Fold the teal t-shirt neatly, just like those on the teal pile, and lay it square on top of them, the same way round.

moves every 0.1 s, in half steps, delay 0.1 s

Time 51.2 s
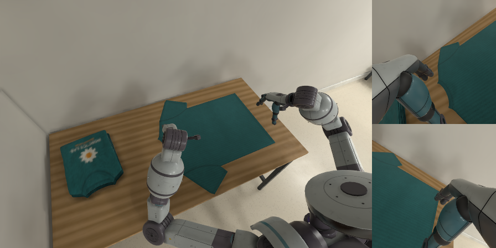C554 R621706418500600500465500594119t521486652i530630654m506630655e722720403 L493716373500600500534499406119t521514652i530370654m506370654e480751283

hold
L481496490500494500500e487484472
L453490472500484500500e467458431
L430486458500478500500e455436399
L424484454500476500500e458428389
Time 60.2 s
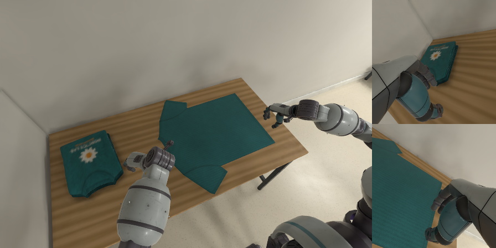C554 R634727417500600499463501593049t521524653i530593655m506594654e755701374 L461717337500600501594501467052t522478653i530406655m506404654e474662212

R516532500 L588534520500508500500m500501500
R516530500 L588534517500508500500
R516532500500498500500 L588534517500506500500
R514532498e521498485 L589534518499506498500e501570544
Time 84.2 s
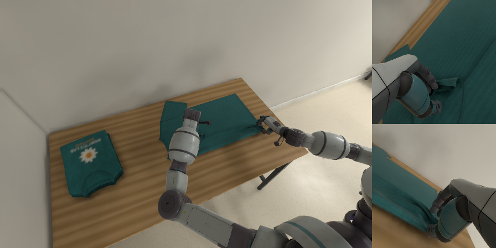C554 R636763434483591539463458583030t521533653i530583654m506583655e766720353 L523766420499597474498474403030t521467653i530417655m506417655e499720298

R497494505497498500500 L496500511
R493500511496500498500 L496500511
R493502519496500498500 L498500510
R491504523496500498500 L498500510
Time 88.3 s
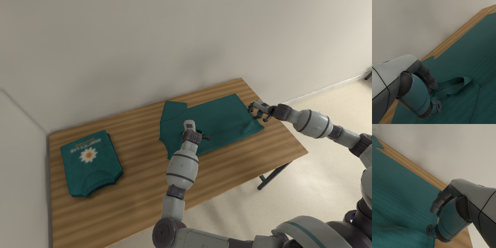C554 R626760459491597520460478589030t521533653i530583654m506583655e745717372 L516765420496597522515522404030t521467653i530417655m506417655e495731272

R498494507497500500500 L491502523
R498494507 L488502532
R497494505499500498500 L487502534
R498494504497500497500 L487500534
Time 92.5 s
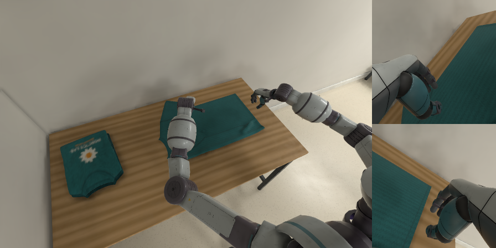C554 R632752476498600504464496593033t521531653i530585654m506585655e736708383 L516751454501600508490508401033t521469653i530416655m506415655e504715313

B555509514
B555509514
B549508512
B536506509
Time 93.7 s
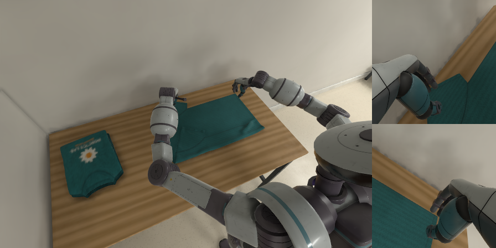C554 R604753502498600503459497591033t521531653i530585654m506585655e713708414 L490752474500600508495508400033t521469653i530416655m506415655e485715331

hold
hold
hold
R500504506 L498504507
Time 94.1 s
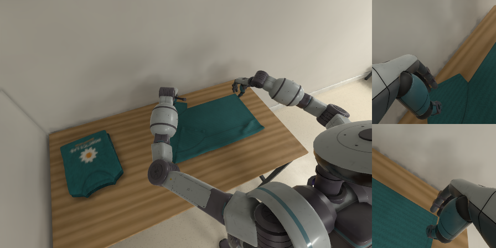C554 R604752502498600503459496591033t521531653i530585654m506585655e713708414 L490752474500600508495508400033t521469653i530416655m506415655e485715331

R501506510 L499506514498502501500
R501508517 L501508523497504500500
R501512523499500498500 L503510531497504500500
R502518524 L500516534497504500500
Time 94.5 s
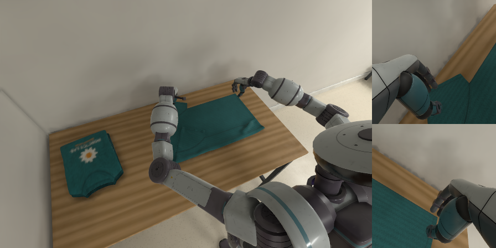C554 R604753504499600503459497591033t521531653i530585654m506585655e712708415 L489753476500600507494507400033t521469653i530416655m506415655e487714334

R502522524 L501518536496504501500
R503524521497500500500 L499522533496504501500
R501524517 L502520530
R502526514 L501524526498504501500
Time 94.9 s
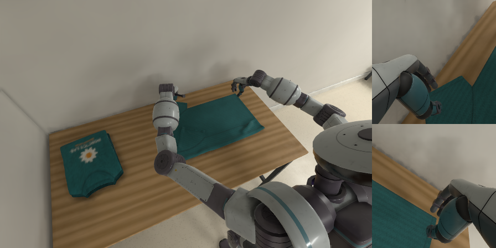C554 R604758509499600501459499591033t521531653i530585654m506585655e709709416 L490757483501600503491504400033t521469653i530416655m506415655e492712343

R502528512 L501530523497504503500
R501528510 L500532518496504501500
R501528507499502498500 L499532514496504501500
R500524503 L499526508
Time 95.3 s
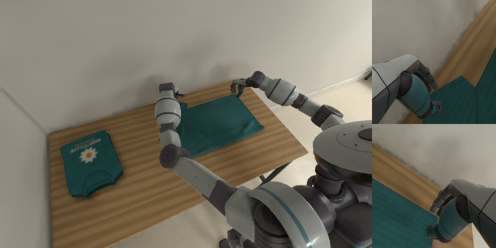C554 R604763511499600501459499591033t521531653i530585654m506585655e707711415 L490763488500600501488501401033t521469653i530416655m506415655e498710350

R500514500 L500518503
R499506498 L500510500
hold
hold
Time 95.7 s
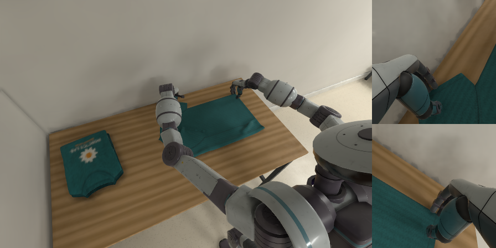C554 R604767512500600500459500591033t521531653i530585654m506585655e706712415 L490767489500600500487500401033t521469653i530416655m506415655e500710352

hold
R500502500
R500506500 L500506500
R500510500 L500510500
R500512500 L500512500
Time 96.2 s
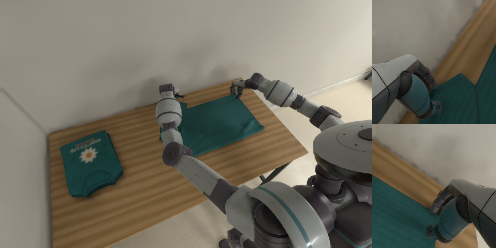C554 R604767512500600500459500591033t521531653i530585654m506585655e705712415 L490767489500600500487500401033t521469653i530416655m506415655e500710352

R500510500 L500508500
R500508500 L500506500
R500506500 L500506500
R500506500 L500506500
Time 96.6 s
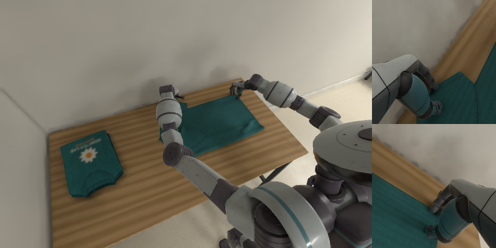C554 R604769512500600500459500591033t521531653i530585654m506585655e705713415 L490769489500600500487500401033t521469653i530416655m506415655e501711352

R500508500 L500508500
L500508500
L498510501
R501508502m500499500
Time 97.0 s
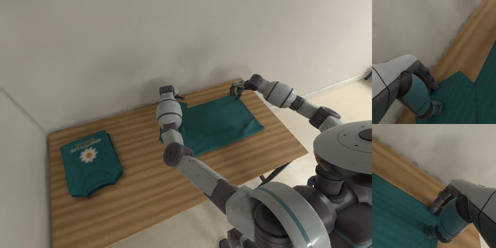C554 R604769511500600500459500591033t521532653i530585654m506585655e705713415 L490770489500600500487500401033t521469653i530416655m506415655e501712352

hold
Rt501499501
Lt501499501
Ri500499501 Li501499500
hold
R500510500t500502500i500499500m500498500 Lt500498500i500502500m500502500
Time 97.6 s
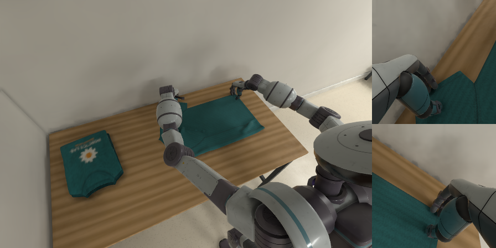C554 R604769511500600500459500591032t521532653i530585655m506584655e705713415 L490770489500600501487501401033t521469654i530416655m506415655e501712352

Rt500505500i500496500m500495500 L499510498t500495500i500505500m500505500
R502510499499500498500t500506500i500493500m500495500 L499510496t500494500
R503508497i500494500m500495500 L498510494t500494500i500505500m500505500
R502508496497500500500t500506500i500493500m500495500 L499510496t500494500i500505500m500505500
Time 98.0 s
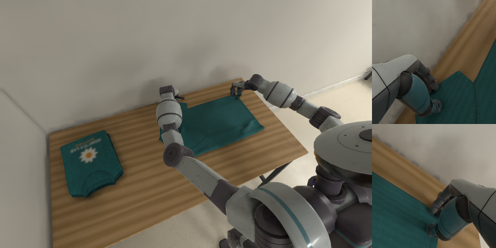C554 R605769511500600500459501591024t521536654i530580655m506580655e705713415 L490770488500600500487500401025t521465654i530420655m506420655e501712352

R502510496t500506500i500493500m500495500 L499510496t500494499i500505500m500505500
R503510497t500506500i500493500m500495500 L499510496t500493499i500505500m500505500
R503510495t501506499i500492499m500495500 L498510494t500494500i500505500m500505500
R503508495t500506499i500492499m500495500 Lt500495500i500505500m500505500
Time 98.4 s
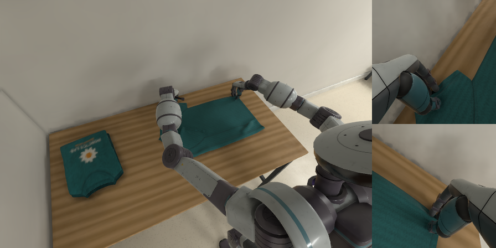C554 R605769510500600499459501591011t521541654i530573655m506574655e706713415 L490770487500600500487500401013t521459653i530425655m506425655e500712350

R503508495t500506500i500493500m500495500 L499510496t500496500i500506500m500505500
R502508496t500504500i500495500m500495500 L498510494t500494500i500506500m500505500
R502508496t500505500i500494499m500495500 L499510493i500506500m500505500
R502510496t500506500i500494499m500495500 L498510494t500494500i500507500m500505500
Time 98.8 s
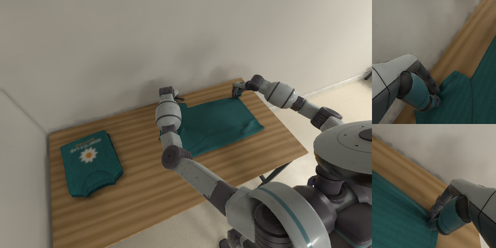C554 R605769509500600499459501591001t521546654i530566655m506568655e707713414 L490770486500600501487501401003t521454654i530431655m506431655e499713349

R503510497t500506499i500497499m500495499 Lt500493499i500507499m500506499
Rt500502499m500494499 L497512497t501493499i500507498m500506499
Rt501516495i499488496m500495498 Lt501491497i499507497m500503498
Rt503528489i498479492m501492496 Lt502478492i499515494m500506497
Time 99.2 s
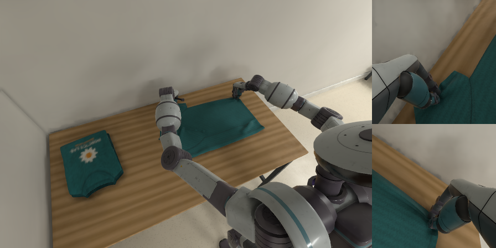C554 R606769509500600499459501591000t521547654i530566656m506563655e707713414 L490770485500600501487501401000t521452654i530435656m506436655e499714348

Rt504538483i498473488m501489494 L499510498t504467486i498523490m501510495
Lt505463483i498526488m501511494
hold
hold
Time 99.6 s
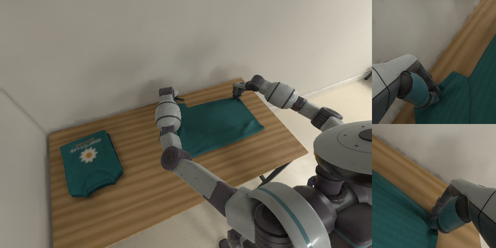C554 R606769508500600499459501591000t520549654i529563655m506562654e707714414 L490770485500600501487501401000t520449653i531438655m506436654e499714348

hold
R500506500502500499500 L499500498
R502504499503498500500 L499488496t506466484
R503500497503498500500 L501478492
R503496495504500502500 L505470488500496500500
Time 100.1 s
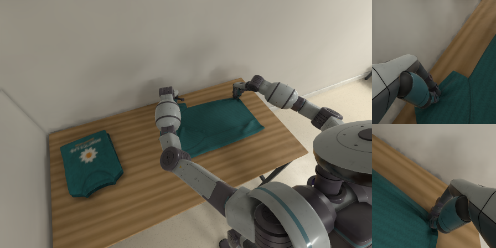C554 R606769508500600500459500591000t520549654i530562655m506562654e708714414 L490768484500600500487500401000t519448653i531439654m506436654e498714347

R503494492504500502500 L510464481503492500500
R505492490507500502500 L511462472504490499500
R505490490507500502500 L512460468504488499500
R505490488508500503500 L515460466504486499500
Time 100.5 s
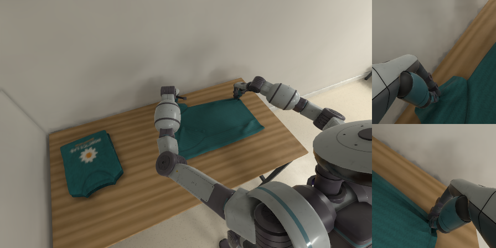C554 R606767507499600504459496591000t520549654i530561655m506562654e711714412 L491761480500600503493503400000t519447653i531439654m506436654e493715342

R505490488508500503500 L518458463504486499500
R508492488508500503500 L519460460504486499500
R507490486510500505500 L519460458506484500500
R507490486510500505500 L519460455506484500500
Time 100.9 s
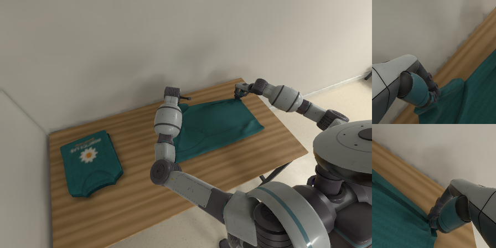C554 R608765505496599510459490591000t520549654i530561655m506562654e715714410 L495752473499600506503506400000t519447653i531439654m506436654e487717332

R507490486510500505500 L519462455507482499500e475506455
R505492485510500505500 L518462456507482499500
R507492486510500505500 L520470456506484500500
R508494485510500505500 L520470456504484502500
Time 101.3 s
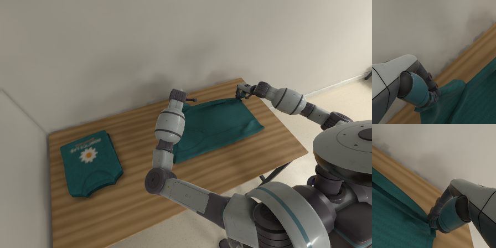C554 R609763502493598517460482590000t520549654i530561654m506562654e720715407 L498744464498599512516512402000t519447653i531439654m506436654e482719323

R507494486510500505500 L522474455504482502500
R507496486510500505500 L522478455506482500500
R505498485511500504500 L522486458507484502500
R507498486510500505500 L517492462504486502500
